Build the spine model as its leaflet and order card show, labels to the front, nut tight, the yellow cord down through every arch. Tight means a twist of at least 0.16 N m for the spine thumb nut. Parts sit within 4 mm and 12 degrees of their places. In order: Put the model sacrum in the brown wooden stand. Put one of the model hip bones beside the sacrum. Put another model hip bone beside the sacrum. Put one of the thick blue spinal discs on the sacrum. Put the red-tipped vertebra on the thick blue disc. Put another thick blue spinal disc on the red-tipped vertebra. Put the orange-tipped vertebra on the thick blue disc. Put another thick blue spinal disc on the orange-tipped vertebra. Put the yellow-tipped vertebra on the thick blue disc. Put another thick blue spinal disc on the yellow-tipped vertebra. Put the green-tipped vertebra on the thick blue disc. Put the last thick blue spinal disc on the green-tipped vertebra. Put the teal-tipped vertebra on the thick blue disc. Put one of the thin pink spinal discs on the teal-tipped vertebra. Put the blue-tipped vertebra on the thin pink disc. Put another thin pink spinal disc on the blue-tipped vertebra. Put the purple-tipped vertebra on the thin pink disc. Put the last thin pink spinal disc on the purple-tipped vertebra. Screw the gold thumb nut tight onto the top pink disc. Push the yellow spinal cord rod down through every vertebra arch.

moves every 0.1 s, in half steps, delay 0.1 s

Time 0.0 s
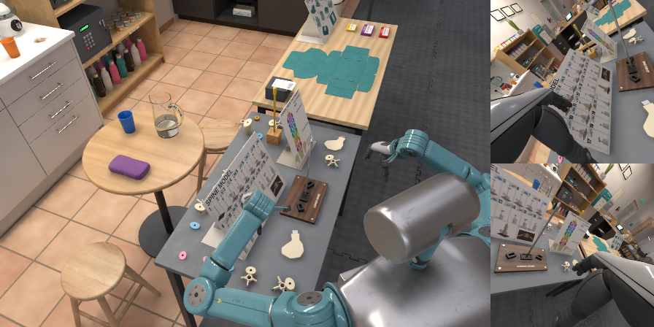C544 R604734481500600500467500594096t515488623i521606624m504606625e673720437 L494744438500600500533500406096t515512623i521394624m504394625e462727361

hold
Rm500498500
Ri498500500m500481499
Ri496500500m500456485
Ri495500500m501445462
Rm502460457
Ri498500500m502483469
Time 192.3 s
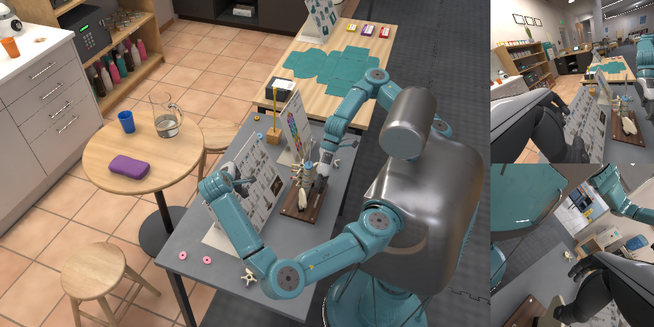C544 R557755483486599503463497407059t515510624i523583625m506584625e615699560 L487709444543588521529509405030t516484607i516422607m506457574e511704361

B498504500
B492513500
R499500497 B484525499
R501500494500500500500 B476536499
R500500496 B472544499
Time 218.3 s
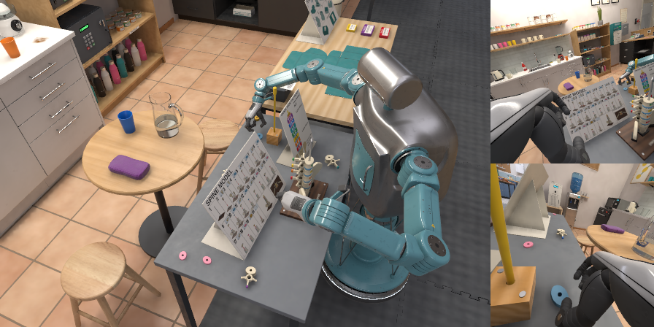C544 R502799614524590464417500444025t517519607i517575608m506544574e572729632 L527709421516588545587509452030t516484607i516422607m506457574e601704377

R510528487500508500500
R512538484500508500500
R510540483t500502500i500497500
R508530486500502500500t501508500i501492500
R505516491t501511500i501488500
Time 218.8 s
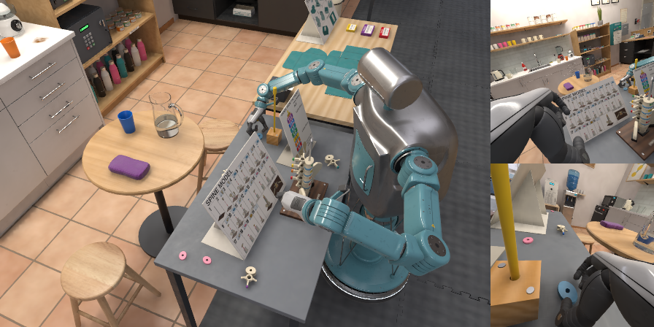C544 R504806611523590463415500448025t517519607i517574608m506544574e574731633 L527709421516588545587509452030t516484607i516422607m506457574e601704377

R501506498i501490500
Rt499499499i500499499
Rt499499498i501497497m500500498
Rt499502498i501495497m501500497
Rt500503498m501500497
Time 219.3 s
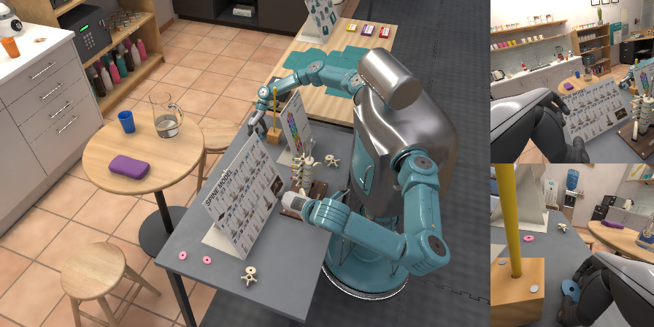C544 R505808610522590462414500448019t517522607i517568608m506544574e574732633 L527709420516588545587509452030t516484607i516422607m506457574e601704377

Rt500506499i501494499m500500497
R502500501i501493498m500500497
R502490501t500505498m500500497
R500476500m500500497
R497454496
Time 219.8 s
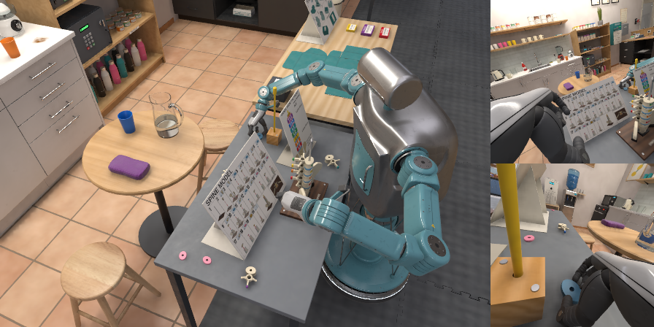C544 R505808611523590463414500448018t517523607i517568608m506544569e575732633 L527709421516588545587509452030t516484607i516422607m506457574e601704377

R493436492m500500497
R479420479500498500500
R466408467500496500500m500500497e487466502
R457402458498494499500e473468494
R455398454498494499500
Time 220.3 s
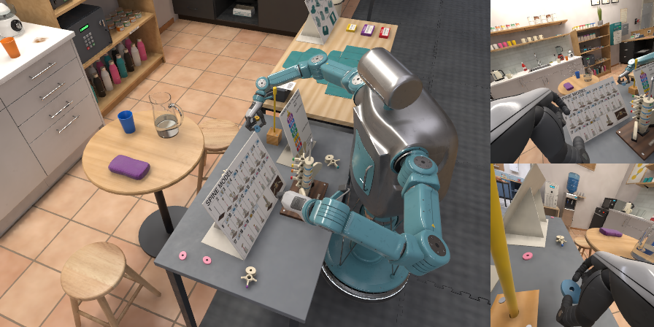C544 R501790606523590463415500447018t517523607i517568608m506544565e576724636 L527709421516588545587509452030t516484607i516422607m506457574e601704377

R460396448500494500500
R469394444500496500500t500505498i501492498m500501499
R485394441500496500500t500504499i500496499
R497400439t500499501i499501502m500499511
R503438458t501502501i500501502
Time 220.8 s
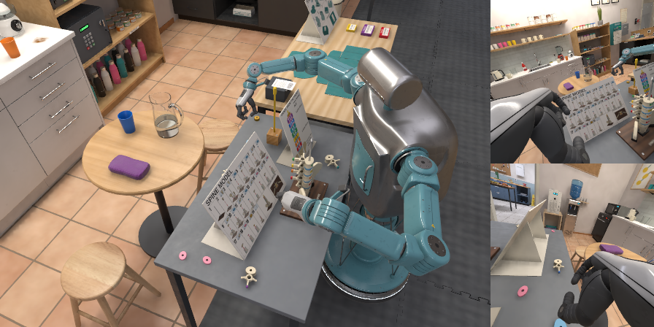C544 R492762592525590464418500443009t517529605i518560606m506545563e569717633 L527709421516588545587509452030t516484607i516422607m506457574e601704377

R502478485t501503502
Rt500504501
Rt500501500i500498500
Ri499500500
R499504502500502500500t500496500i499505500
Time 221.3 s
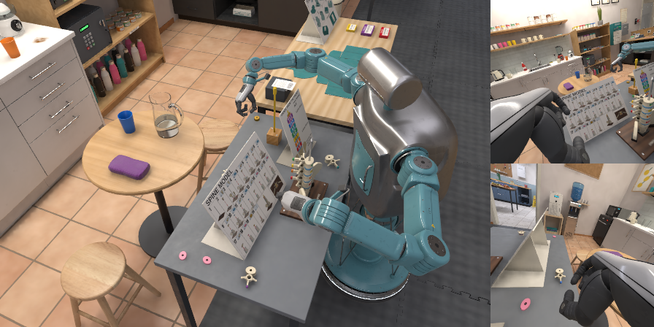C544 R493754587525590464418500443005t518532606i518560608m506543574e569715633 L527709421516588545587509452030t516484607i516422607m506457574e601704377

R495516509498506499500t499491501i498511500
R494534519497514498500t499490500i499511500
R489560533493526496500
R488584546490538494500
R494604556487544495500
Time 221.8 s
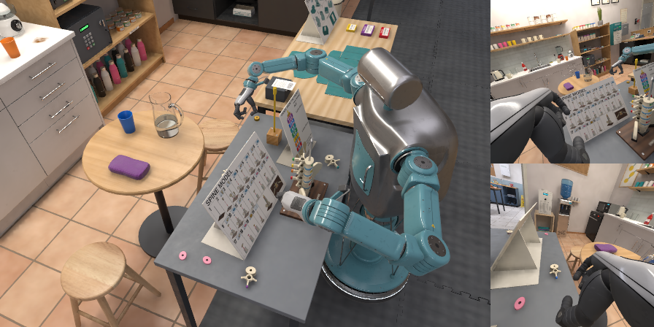C544 R491764592522588457411500455022t517521606i517573608m506543574e571717634 L527709420516588545587509452030t516484607i516422607m506457574e601704377

R501614560486546497500
R507614552488544498500
R510606540489538499500
R508586518494528499500
R503566502497518501500e500518496
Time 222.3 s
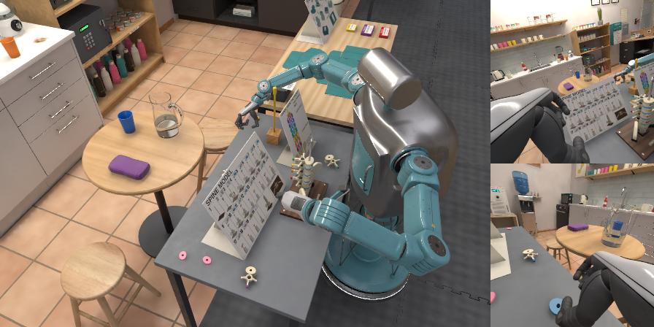C544 R491792604505581442400500491023t517521606i517573608m506543574e578725636 L527709421516588545587509452030t516484607i516422607m506457574e601704377

R501540494
R501522494500502500500
R501512494
R500506496
hold
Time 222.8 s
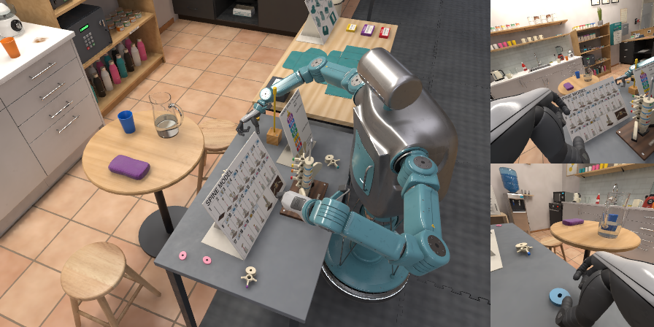C544 R491800603502581441400500497023t517521606i517573608m506543574e577729635 L527709421516588545587509452030t516484607i516422607m506457574e601704377

hold
R501512489500498500500
R502524480500494500500
R503534474500494500500
R503536474t500503500i500497500
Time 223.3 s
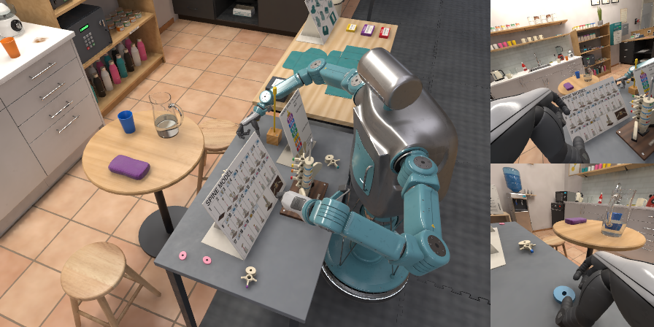C544 R491803600503581441400500494023t517521606i517573608m506543574e576731634 L527709421516588545587509452030t516484607i516422607m506457574e601704377

R502528480t501508500i501492500
R500516488t501509500i501493500
R500506496t500502499i500498499m500500499
Rt499503498i500497498m500500497
Rt500504498i501496498
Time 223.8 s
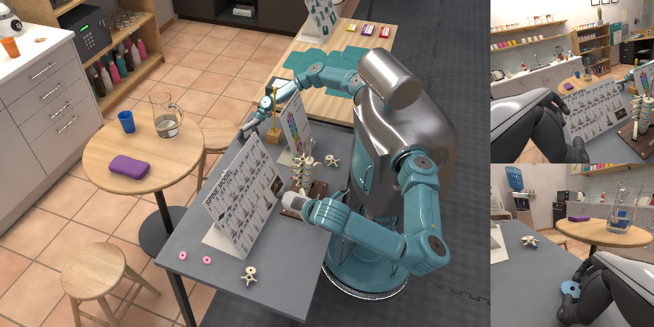C544 R492808596504581441400500494016t517525606i517569607m506543573e575734632 L527709421516588545587509452030t516484607i516422607m506457574e601704377

Rm500500497
Rt500506499i501494499m500500497
Rm500500497
R500500500i500494498m500500497
R502488501m500500497
R500470500
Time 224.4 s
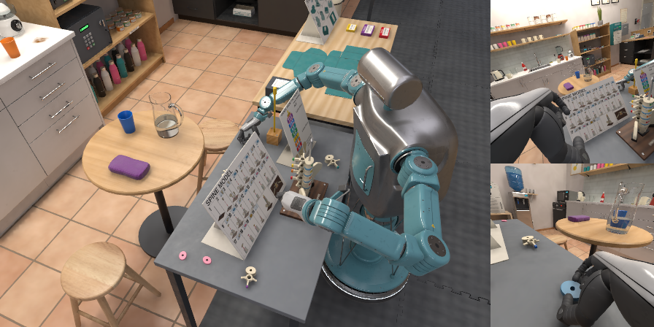C544 R492808596504581441400500494016t517525607i517568608m506544568e575733633 L527709421516588545587509452030t516484607i516422607m506457574e601704377

R493442496m500500497
R486420492500498500500
R471400486500496500500
R458388477500494500500m500501498
R455382466
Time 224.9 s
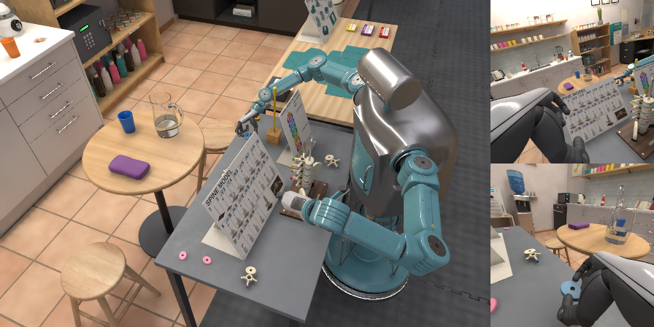C544 R489791595504581442400500493016t517525607i517568608m506544564e576726635 L527709421516588545587509452030t516484607i516422607m506457574e601704377

R462380458498496499500
R480382445
R499384436500498500500
R516388426
R523394421
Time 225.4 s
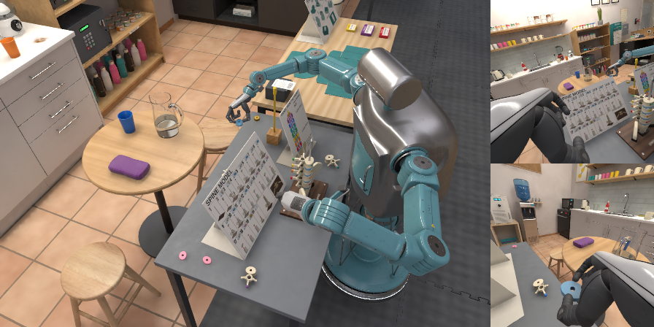C544 R482757580506581442401500489017t517525607i517568608m506545563e571715635 L527709421516588545587509452030t516484607i516422607m506457574e601704377

R532400419
R535406421
R532420431498502499500
R528436442e490476494
R520456461
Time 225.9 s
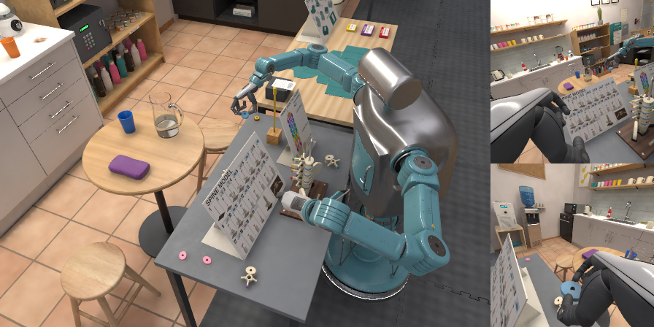C544 R489735562506581442400500490016t517525607i517568608m506545563e570710634 L527709421516588545587509452030t516484607i516422607m506457574e601704377

R514474476
R507488488
hold
hold
hold
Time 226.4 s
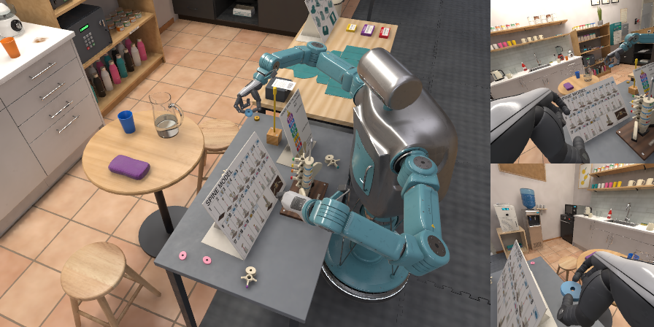C544 R493728556506581441400500490017t517525607i517568608m506545563e568707633 L527709421516588545587509452030t516484607i516422607m506457574e601704377

B499502498
B496509490
B492520480
B488531470
B485540461
B482547453
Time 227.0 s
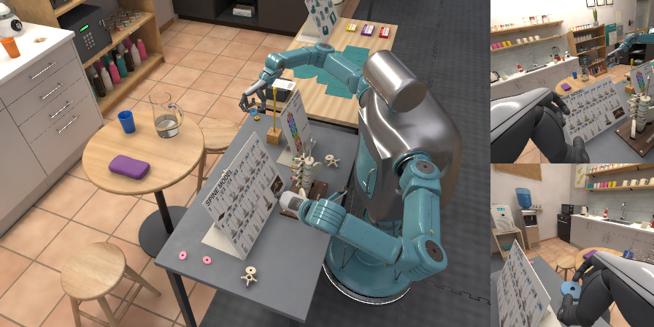C544 R499728557502581441400500496017t517525607i517568608m506545563e579707629 L526709420518588544585509447030t516484607i516422607m506457574e598704372

B480553447
B479557443
B479560441
B478560440
B479559442
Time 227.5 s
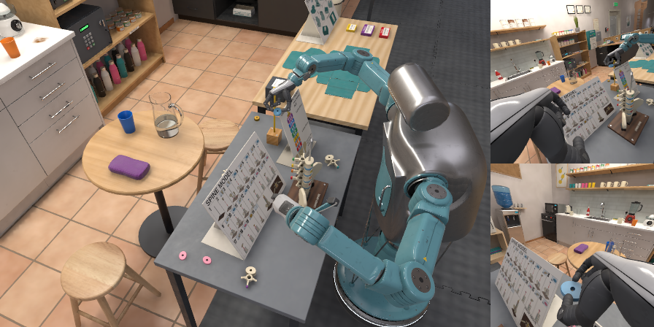C544 R527728555489581442402500519017t517525607i517568608m506545563e626707604 L521709415528588539570509429030t516484607i516422607m506457574e579704351

B480556445
B482550450
B484543456
B486535464
B489526473
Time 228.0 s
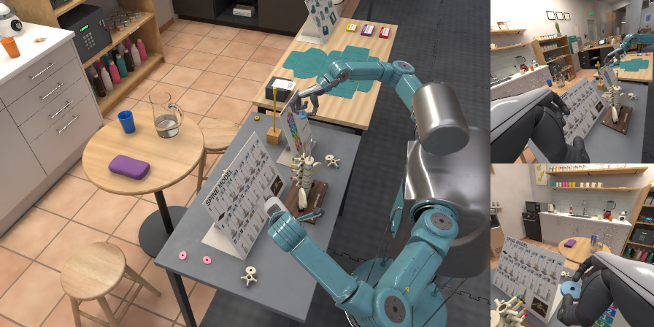C544 R548728548478581445407500536017t517525607i517568608m506545563e650707583 L517709412534588533556509418030t516484607i516422607m506457574e564704340

B493516483
B498507493
hold
hold
hold
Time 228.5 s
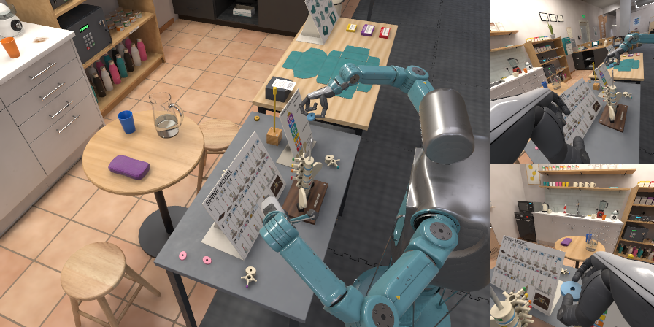C544 R554728546475581446409500542017t517525607i517568608m506545563e658707575 L516709412536588531552509415030t516484607i516422607m506457574e558704337

hold
hold
hold
R498494487
R496488470
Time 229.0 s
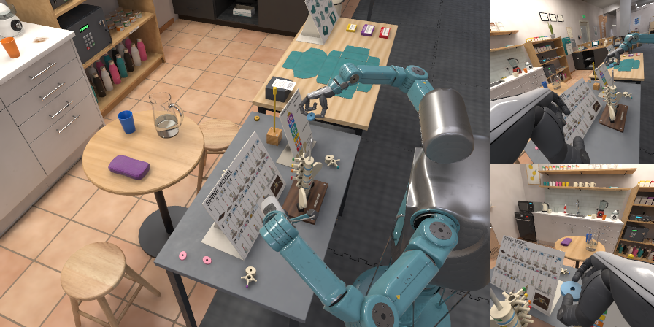C544 R554728545476581446409500542017t517525607i517568608m506545563e658707575 L516709412536588531552509415030t516484607i516422607m506457574e558704337

R495476444
R491466422500498500500
R490454403
R491452394
R488466395500498500500e437472485
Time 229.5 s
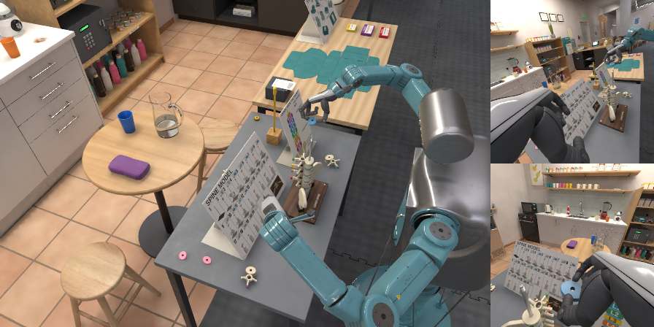C544 R552719527476581446409500541017t517525607i517568608m506545563e651704574 L516709412536588531552509415030t516484607i516422607m506457574e558704337

R487486404e441474483
R487502424
R490508448
R493508471
R496506486
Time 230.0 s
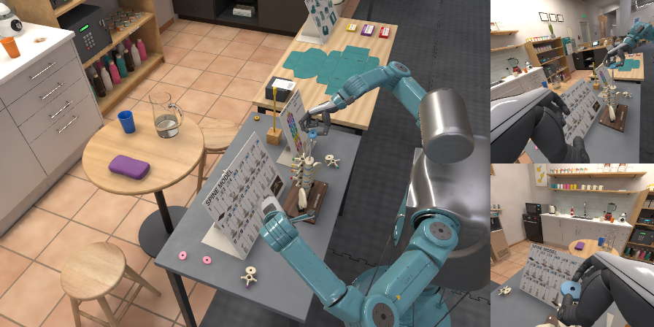C544 R550717507476581446408500540017t517525607i517568608m506545563e637699570 L516709412536588531552509415030t516484607i516422607m506457574e558704337

hold
hold
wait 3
Rt500506497i501495499
hold
hold
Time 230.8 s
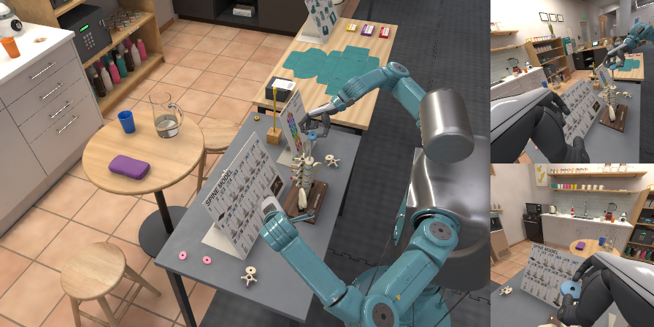C544 R549718506476581446408500540016t517525606i517569608m506545563e636699570 L516709412536588531552509415030t516484607i516422607m506457574e558704337

hold
hold
R501500503502500501500
R501502503
R499506502
